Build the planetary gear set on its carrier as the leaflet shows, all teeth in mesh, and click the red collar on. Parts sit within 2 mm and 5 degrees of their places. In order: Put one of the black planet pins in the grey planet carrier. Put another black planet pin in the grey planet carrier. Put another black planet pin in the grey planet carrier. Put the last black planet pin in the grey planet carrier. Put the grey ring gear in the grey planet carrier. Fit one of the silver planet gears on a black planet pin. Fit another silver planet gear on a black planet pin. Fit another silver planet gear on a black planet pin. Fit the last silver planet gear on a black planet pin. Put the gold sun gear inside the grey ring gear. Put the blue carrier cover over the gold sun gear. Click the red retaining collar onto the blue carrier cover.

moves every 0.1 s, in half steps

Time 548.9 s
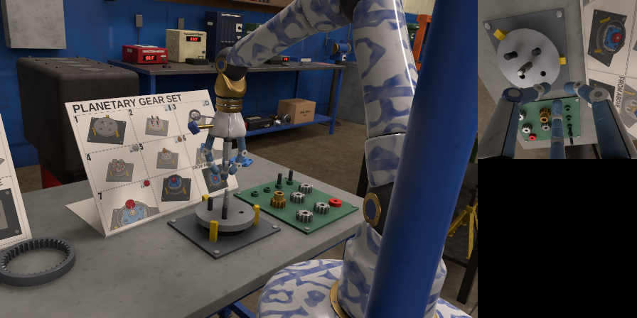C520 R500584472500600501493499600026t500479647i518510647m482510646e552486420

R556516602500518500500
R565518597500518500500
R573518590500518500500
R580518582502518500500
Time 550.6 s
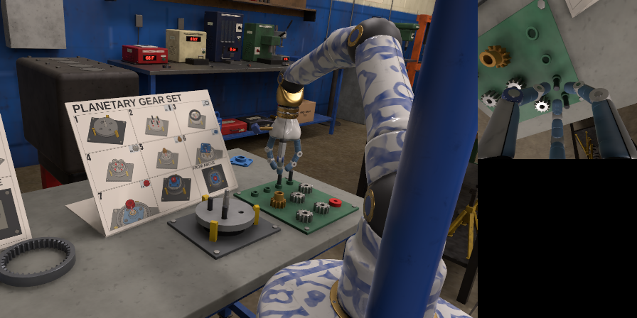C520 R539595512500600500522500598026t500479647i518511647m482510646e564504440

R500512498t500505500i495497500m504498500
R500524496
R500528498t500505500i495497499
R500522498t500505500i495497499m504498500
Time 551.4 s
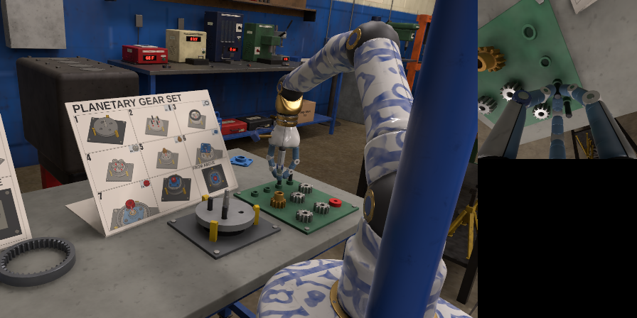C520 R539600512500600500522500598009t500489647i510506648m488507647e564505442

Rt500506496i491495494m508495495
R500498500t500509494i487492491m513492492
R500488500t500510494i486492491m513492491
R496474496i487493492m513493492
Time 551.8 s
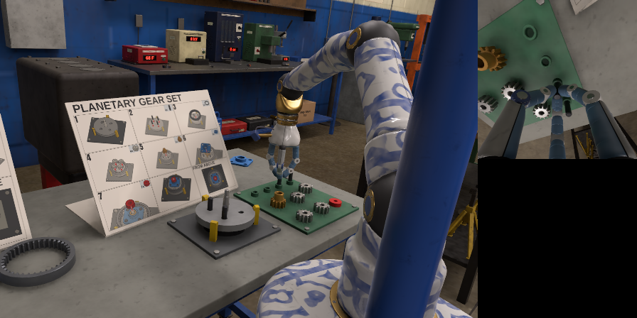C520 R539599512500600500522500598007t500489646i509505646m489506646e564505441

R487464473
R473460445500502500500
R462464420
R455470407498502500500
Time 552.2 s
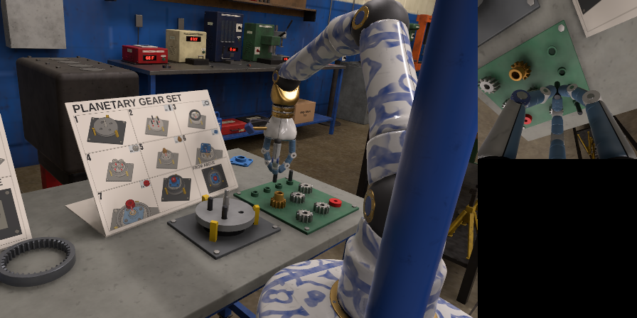C520 R533591500500600501523499597007t500489646i509505646m489506646e563496433

R454476401498502500500e492446439
R454480401498504500500
R452480399
R450480398
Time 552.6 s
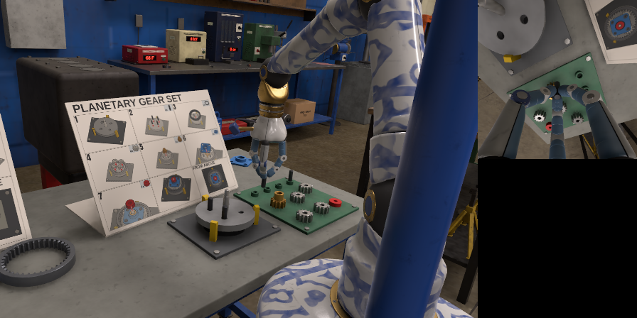C520 R523587479500600501525499597007t500489646i509505646m489506646e560485420

R452480399498502500500
R454480399
R453482405498502502500
R458486417498502502500
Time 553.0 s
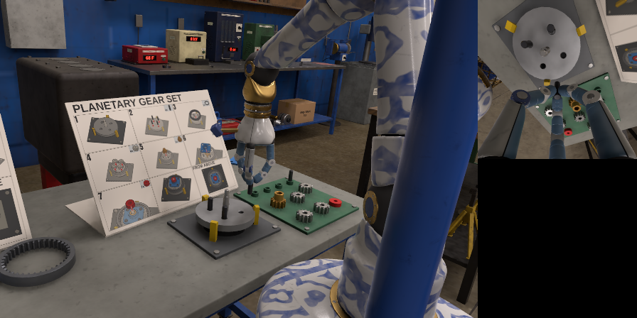C520 R514583459500600501526499597007t500489646i509505646m489506646e557478406

R470492439498502500500
R482498462
R492500483t500506497i491495495m508496495
hold
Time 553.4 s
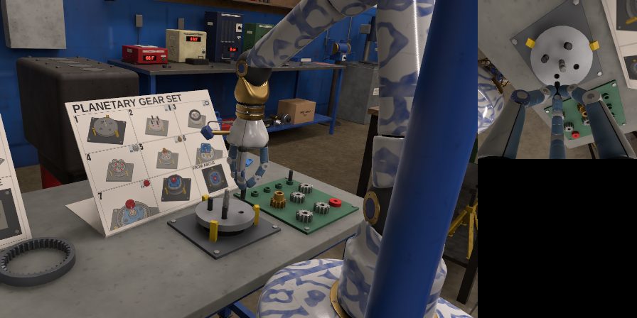C520 R510583452500600500527500596007t500489646i509505646m489506646e556476400

hold
Rm509495495
hold
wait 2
R498514500500500502500t500507497m510495495
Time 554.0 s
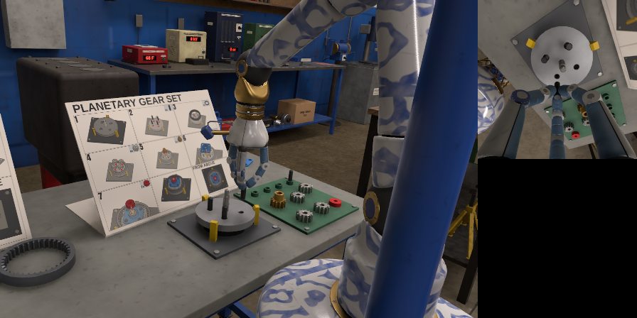C520 R510583452500600500527500596007t500489646i509505646m489506646e556476401

R498528498i490494494
R500534498t500508496m511494494
R500530500i489494494m512494494
R500522500t500509496
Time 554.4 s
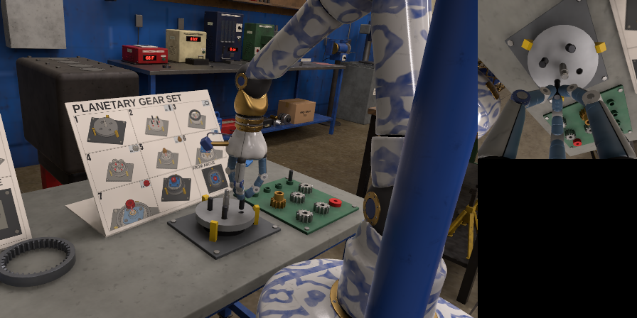C520 R510590452499600500527500596007t500489646i509505646m489506646e555478404

R500516500i489493493
R500514500
R500514500
R500512500
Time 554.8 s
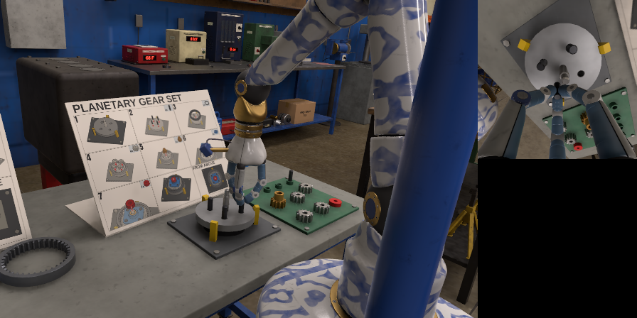C520 R510593452499600500527500596007t500489646i509505646m489507646e554479406

R502512500
R502512500
R500510500
R500506500
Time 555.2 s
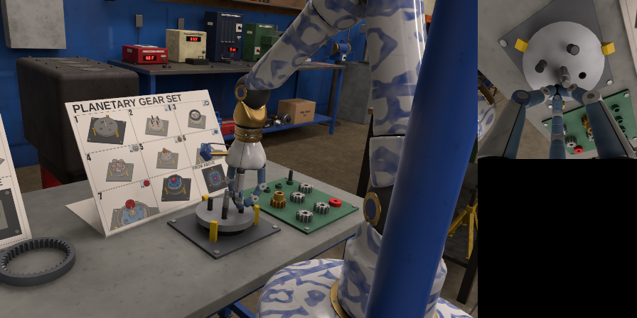C520 R510595452499600500526500596007t500489646i509505646m489507646e554479408

Rt500509495i488493493m512493493
Ri487493493
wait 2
Rt500505498i493496497m506496497
R500500500t500501500i500500499m501500500
Rt500499500i501500500m499501500
R502496500t500499500i501501500m499501500
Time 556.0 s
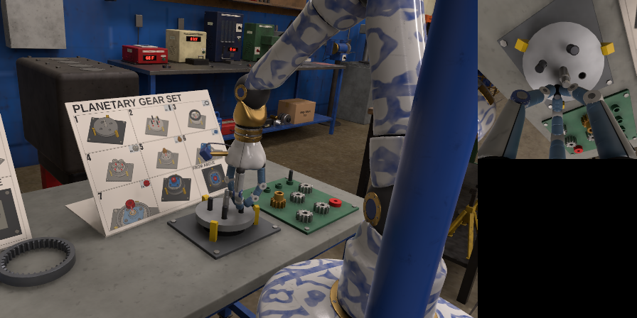C520 R510595452499600500526500596010t500488647i511506646m488507646e554479408

R502484500t500498500i501501500m498501500
R502470502t500497500i502501500m498501500
R510454521500504500500t500492500i507504500m494503500
R524446543500506500500m495503500
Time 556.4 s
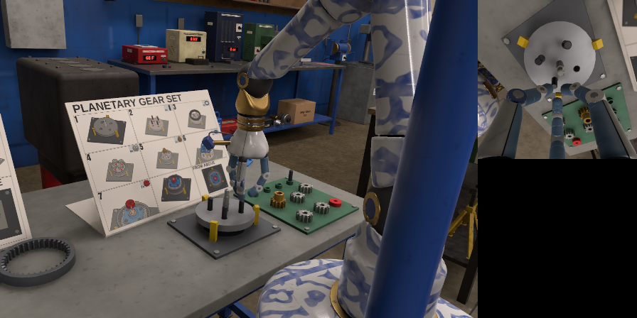C520 R511587455499600500528500596020t500482647i515508646m484509646e555478405

R539460570500508500500e520506516
R549482591500508500500t500498500
R556502602500508500500
R556512602500508498500
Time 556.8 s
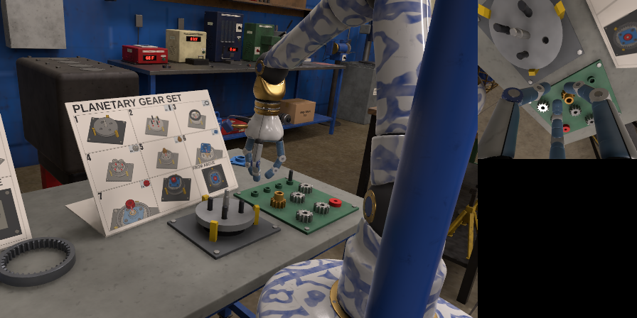C520 R520584471499600500533501594026t500479647i518510647m482511646e559481411

R556516600500508498500
R556516602502508500500
R556516602502508500500
R556516602502508498500
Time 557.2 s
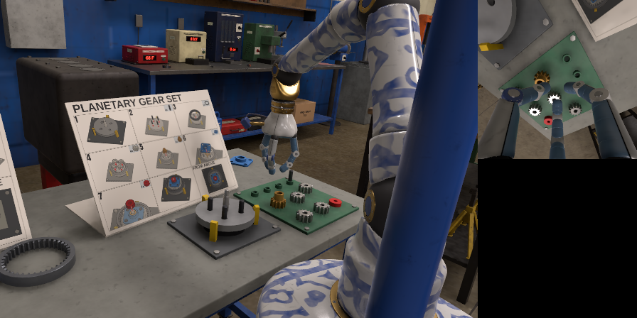C520 R534587494499600499539501592026t500479647i518510647m481511646e562489425

R556518604502506498500
R554520602502506500500e519562566
R551522594502506500500e518566560
R546522585e513566554
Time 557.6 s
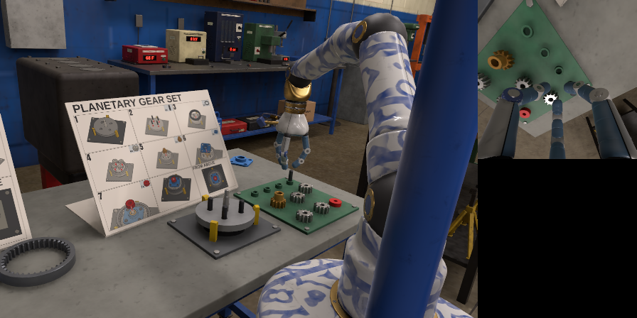C520 R545591514500600499543501590026t500479647i518510647m481511646e565502439

R532522562502504498500
R518518536
R507510515504502500500
hold
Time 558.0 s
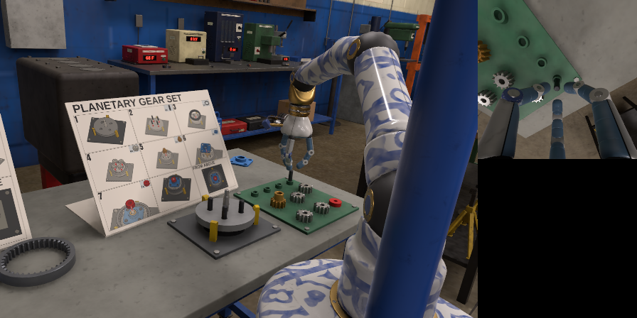C520 R548595521500600500545501589026t500479647i518510647m481511646e566510445

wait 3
R500500500
hold
hold
R500512500t500505500i496498500m504498500
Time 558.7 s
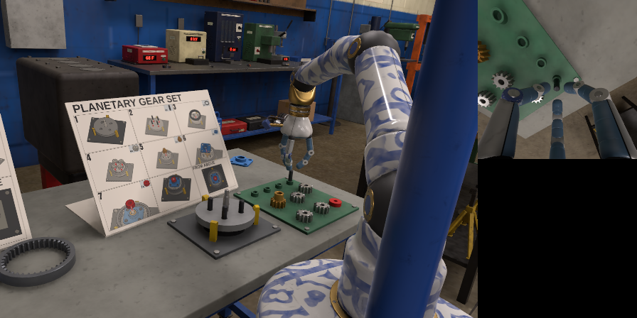C520 R548595521500600500545500590026t500479647i518510647m481511646e566509445

R502524498
R502528498t500505500i495498500m504498500
R500524498t500505500i495497500m504497500
Rt500505500i495497500m504497500
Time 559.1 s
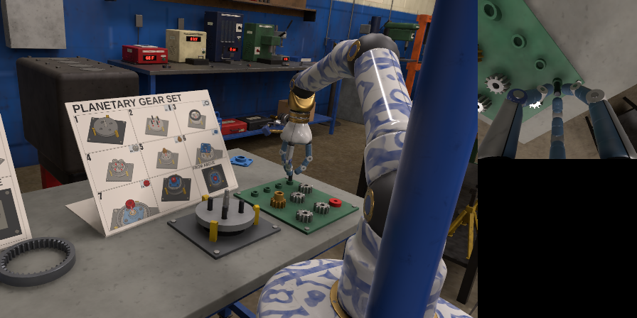C520 R549600520500600500545500590015t500485647i513508647m486508646e566511445

R500504500t500505500i495497500m504497500
Rt500505500i495497500m504498500
Rt500502499i497498498m502499499
Rt500505497i492495495m508496496
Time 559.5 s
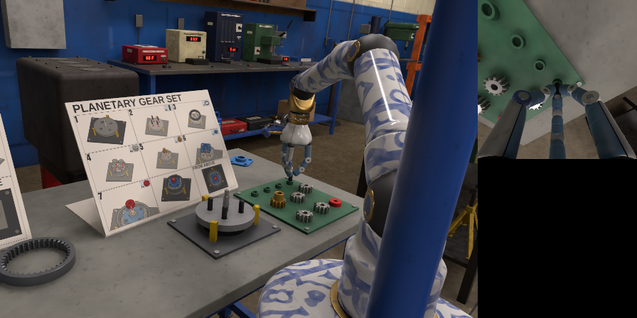C520 R549600520500600500545500590009t500488648i510506648m488507647e566511445

R500498500t500509494i487493491m513493492
R500488500t500511494i486492491m514492491
R496476498500502500500
R482466478500510500500
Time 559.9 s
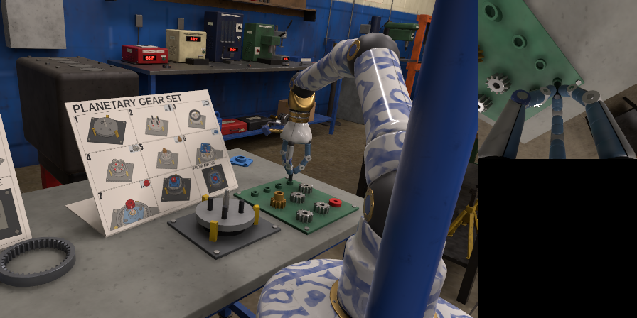C520 R548598520500600500545500589007t500489646i509505646m489506646e566510445

R466462456498518500500
R448464434498522500500
R440474422500520500500
R432478413500520500500
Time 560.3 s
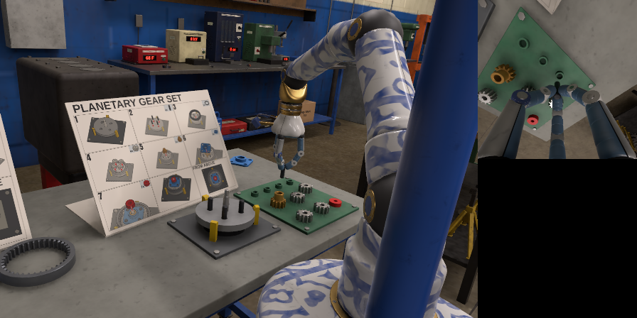C520 R539591509500600501557500582007t500489646i509505646m489506646e562499436

R433480411498524500500
R432482413498526500500e475458449
R432484413498528500500e477462449
R432482413498528500500
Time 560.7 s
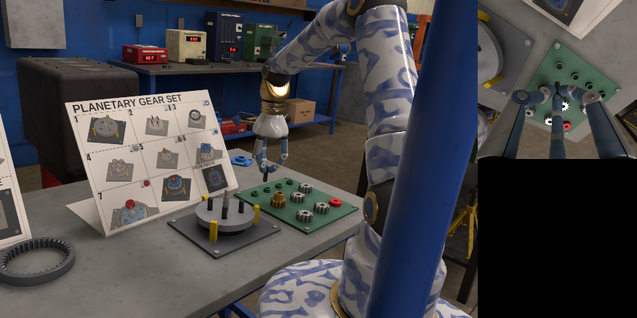C520 R525588490500600501571499571007t500489646i509505646m489506646e557489424

R432482413498528500500
R432484413498524500500
R432484415498518502500
R438486421498516502500
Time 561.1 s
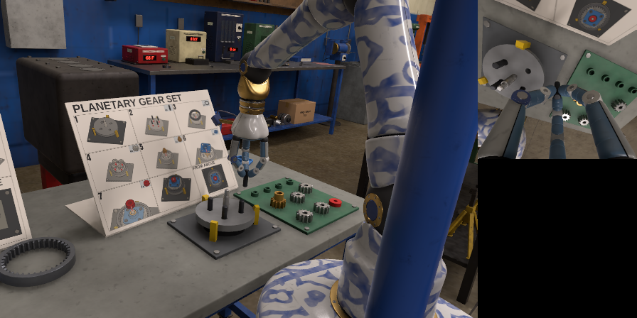C520 R510584472500600501582499557007t500489646i509505646m489506646e551482413

R447488432498516500500
R463494450498514500500
R477498470498512500500
R491500487i487493492m512492492
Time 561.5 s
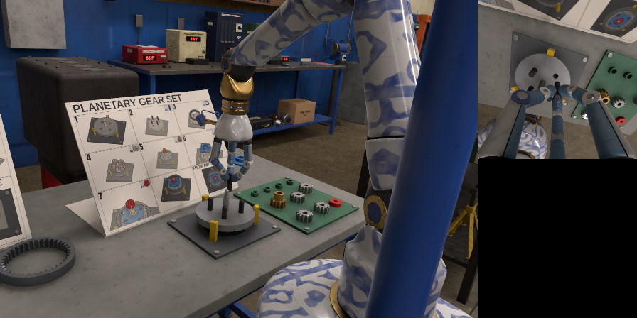C520 R502583461500600500587500549007t500489646i509505646m489506646e548480408

hold
hold
hold
hold
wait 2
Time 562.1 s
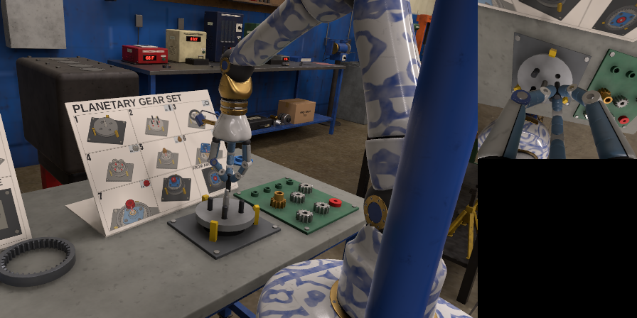C520 R502583461500600500588500548007t500489646i509505646m489506646e548480408

R498514502
R498528504502502502500
R498534504
R500530500
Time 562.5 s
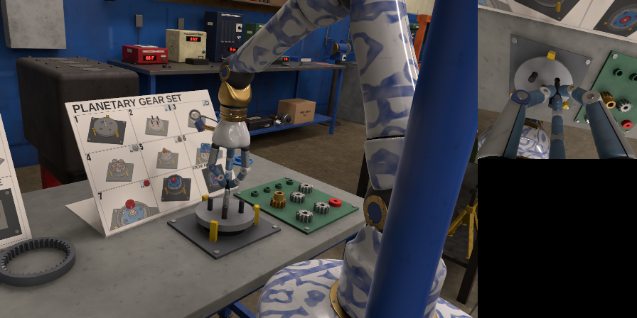C520 R501588462499600500588500547007t500489646i509505646m489506646e547481410

R500524500
R500516500
R500514500
R502512498
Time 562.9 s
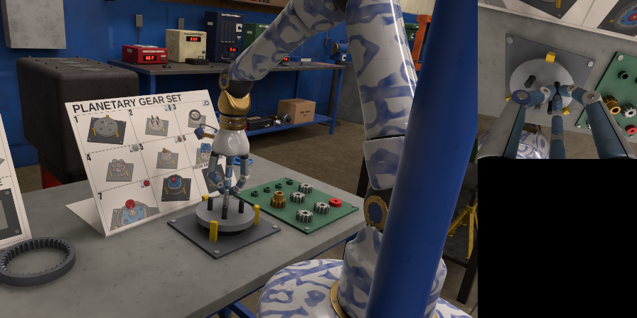C520 R501592462499600501588500547007t500489646i509505646m489506646e546482412

R502514500
R500514500
R500512500
R500508500
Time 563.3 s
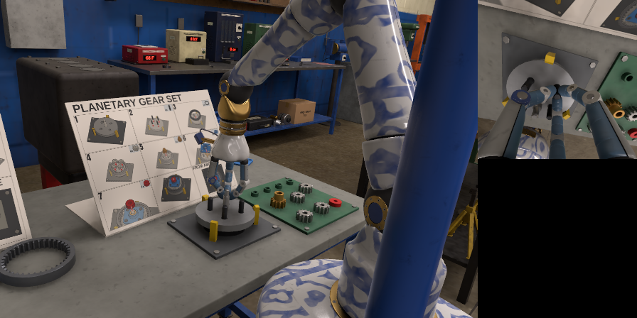C520 R501595462499600501588500547007t500489646i509505646m489506646e546483413

R500506500
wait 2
R500502500t500505498i494496497m506496497
R500500500t500499500i499500500m501500500
Ri501500500m499500500
R500496500t500499500i501501500m499501500
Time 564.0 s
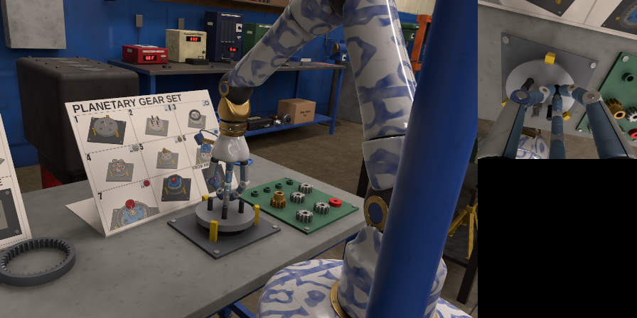C520 R501595462499600501588500547009t500487647i510506647m488507646e546483413

R500486500t500498500i502501500m498501500
R500472496t500497500i502501500
R492452483500498500500t500491500i508505500m493504500
R479440466t500487500i512507500m488507500
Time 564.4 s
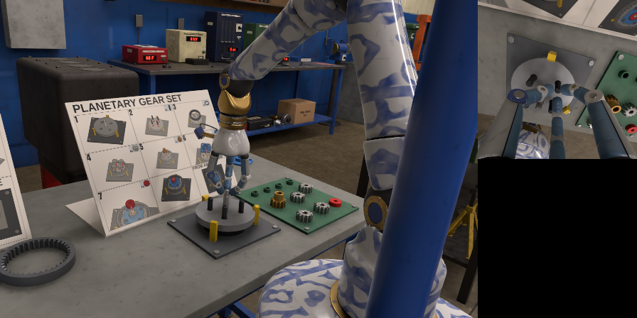C520 R501589460499600501588500548017t500483647i513508647m485508646e547481410

R464450440498498500500t500483500i516509500m485509500
R452468419498498498500t500483500i517509500m483510500
R443484406498496498500t500482500i517510500m483510500e493488467
R439494403t500483500i516510500m483510500e491492473
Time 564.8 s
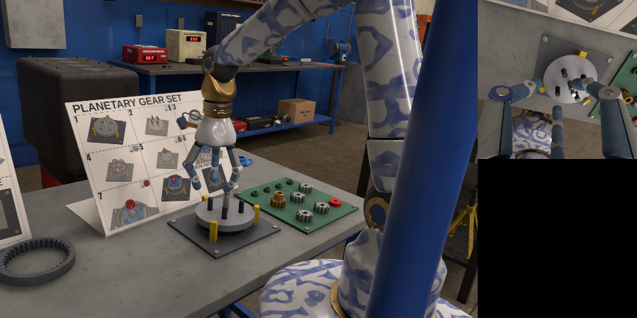C520 R491582445500600501587500549061t500461647i532519647m466519646e546478401

R439498405t500483500i516509500m484510500e486496478
R437500409500498500500t500483500i516509500m484509500
R428502414498496500500t500482500i516509500m484509500
R421502422498496502500t500484500i516509500m484509500
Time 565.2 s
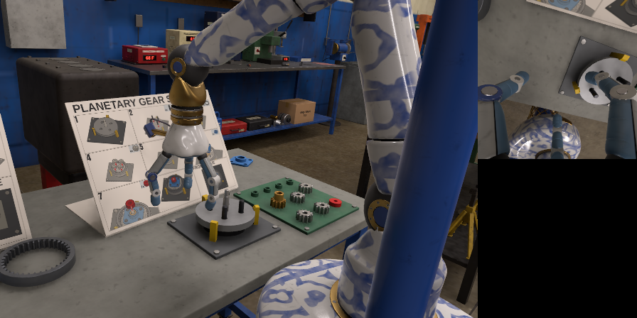C520 R478582426500600501586499551106t500439647i552530647m446531647e542478397

R412502431498496502500t500481500i516509500m485509500
R408500438500496502500t500485500i514508500m488507500
R400502452500496500500i508505499
R397502462500496500500t500497499
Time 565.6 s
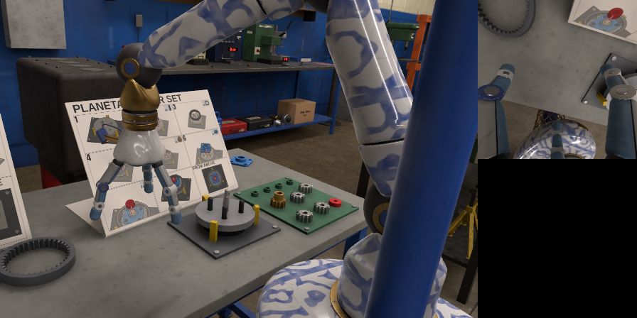C520 R459582414500600501585499553142t500419647i570541647m429541647e530483399

R392502473498496502500
R389502481
R391506485500498502500e418566514
R391514487500496502500
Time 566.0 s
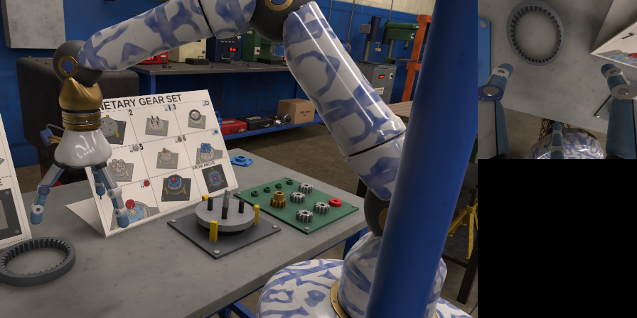C520 R436583409501600500584499555142t500418646i571541646m429541647e512495402

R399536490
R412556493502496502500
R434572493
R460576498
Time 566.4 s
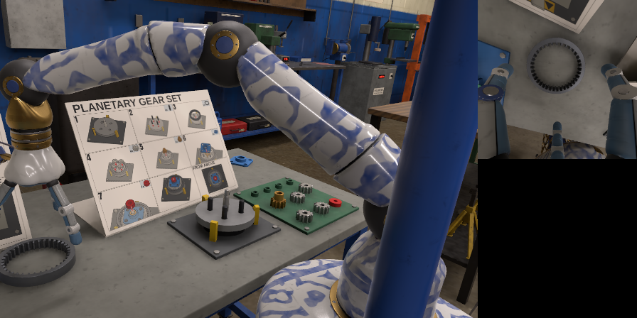C520 R418593406501600500582499557142t500418646i571541646m429541647e496512401

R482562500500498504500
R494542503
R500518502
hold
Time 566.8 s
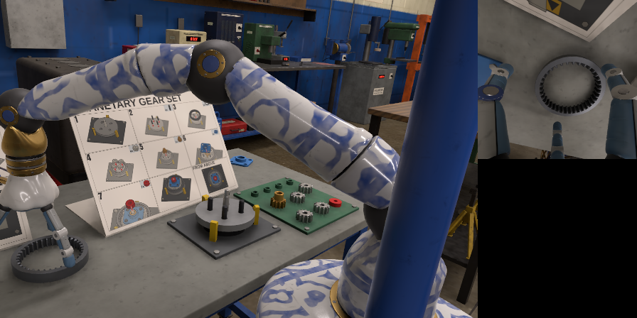C520 R415603406500600500582500558142t500418646i571541646m429541647e493517401

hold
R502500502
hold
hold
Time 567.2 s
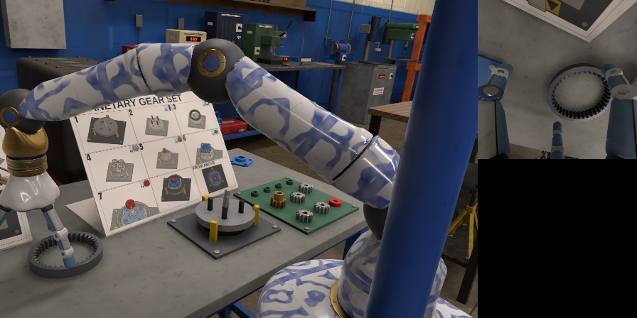C520 R415603407500600500582500558142t500418646i571541646m429541647e493517401

hold
R502492500500496500500
R508486503500488500500
R523486512500480500500
R538488522500472500500
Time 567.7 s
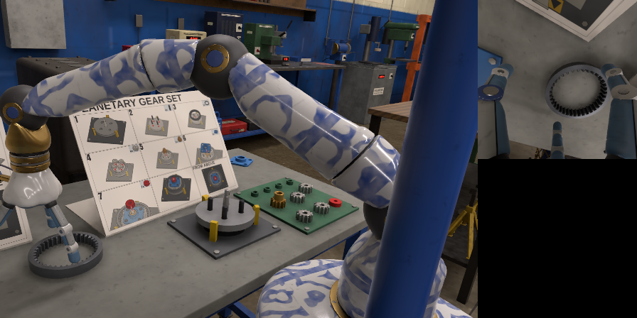C520 R417601408500600500577500564142t500418646i571541646m429541647e495515402

R548498525500470500500
R548506525502470498500
R532512517500476498500
R515512510500484500500e510498517
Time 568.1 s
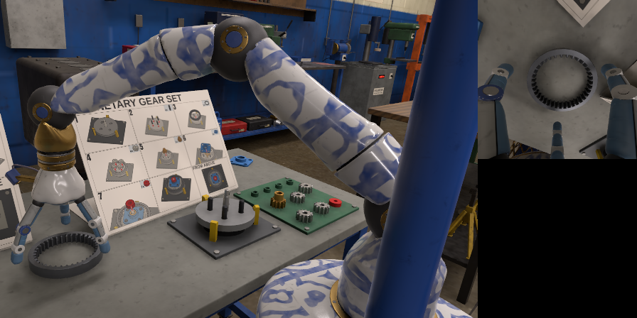C520 R426602412500600500562500578142t500418646i571541646m429541647e501509406

R506508503500492500500
hold
hold
hold
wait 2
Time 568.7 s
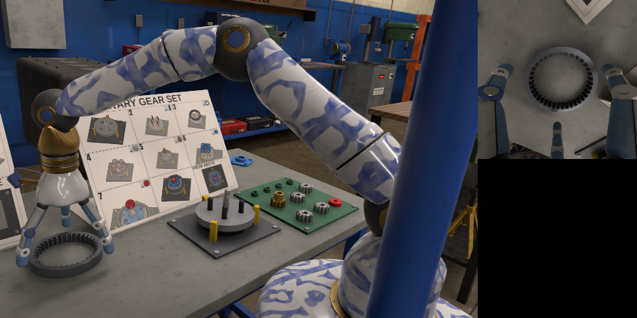C520 R427603413500600500560500580142t500418646i571541646m429541647e502509408

hold
R495512508t500506500i495497500m504498499
R491524513
R493530511t500505500i496497500m503498499
R498522504t500504500i496497500m504498500
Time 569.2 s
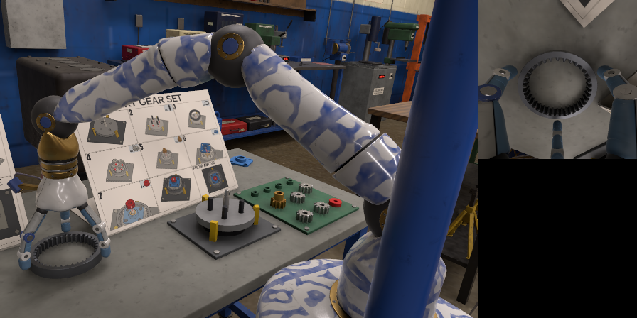C520 R425607414500600500560500580136t500424646i565538647m433539646e500512409

R500512500i496498500m505497500
Rt500503500i496498500m505497500
Rt500502500i496498500m504497500
Ri501500500m500500501
Rt500507502i488493502m512493503
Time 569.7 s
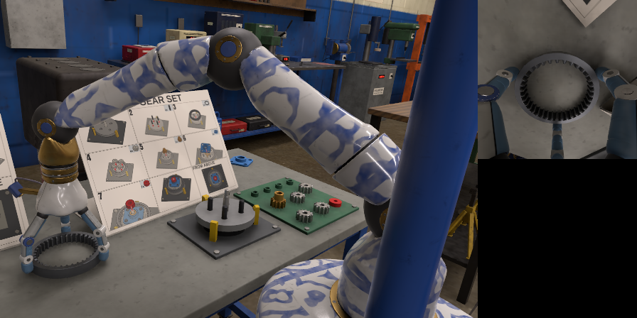C520 R425608414500600500560500580129t500428646i562536646m437536646e500513409

R500498500t500517503i476486502m525486502
R500488500t500525502i466481500m535480500
R500472500t500524502
R500440500
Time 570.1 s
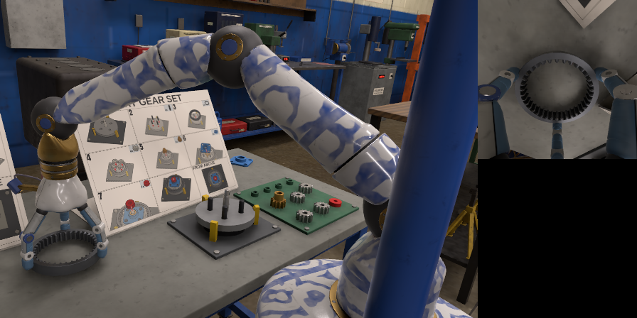C520 R425605415500600500560500580125t500429647i561534647m439535647e500512409

R502412500
R504388500
R510380501
R528388505e541456496
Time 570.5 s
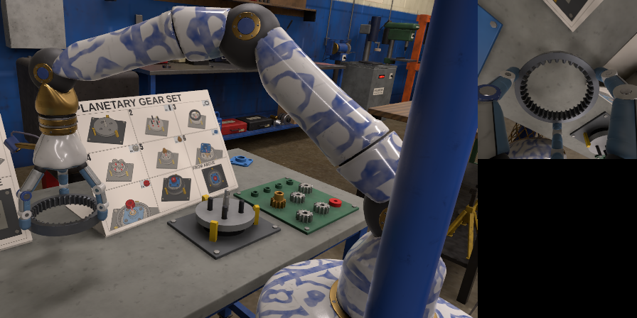C520 R427583415500600500560500580125t500429647i561534647m439535647e505504406

R549400511e554448501
R577422518
R597442520
R606470523
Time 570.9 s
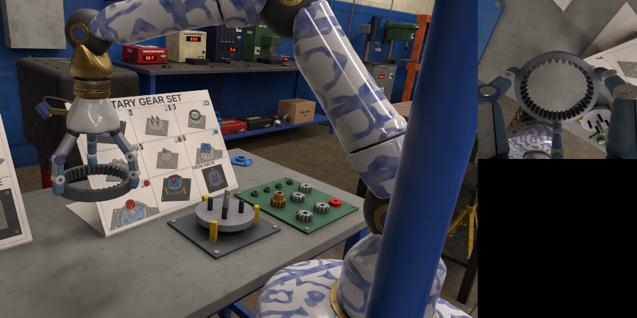C520 R443570418499600501560500580125t500429647i560534647m439535647e519491405

R610486527
R609494533
R611496539
R606496547
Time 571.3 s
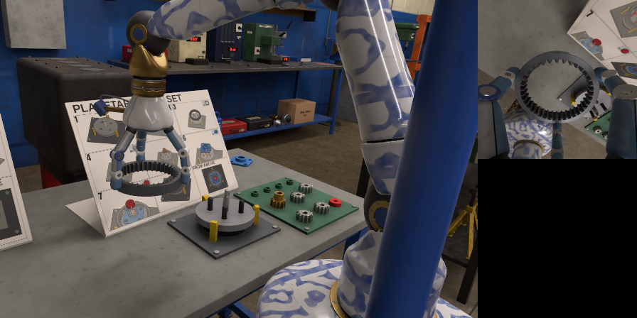C520 R465569425499600500560500580125t500429647i560534647m439535647e537481401

R601496554
R596496564
R593496570
R589504571
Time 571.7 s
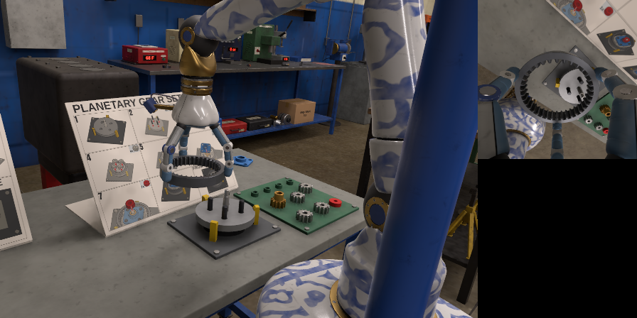C520 R485569438500600500560500580125t500429647i560534647m439535647e548476397

R583518571
R574542566
R561564554e510510539
R541578536
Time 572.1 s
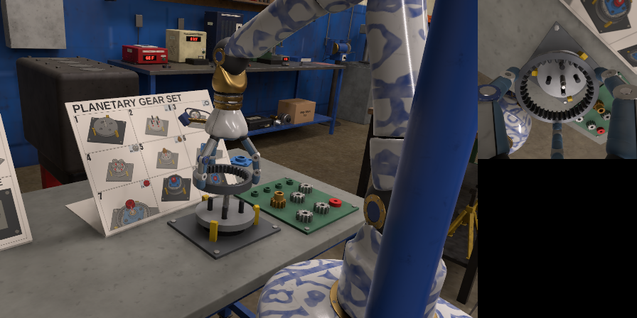C520 R499580451500600499560500580125t500429647i560534647m439535647e551477401

R524580521
R509562507
R502538500
R500516500
